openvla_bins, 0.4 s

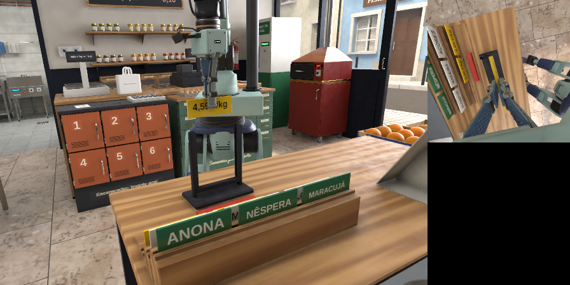R -9 -116 800, 3 96 28, -49 -23 84, 4. Base. Camera 391, -4 -96 -29

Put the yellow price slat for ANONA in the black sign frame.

138 142 108 128 130 128 0 128 128 128
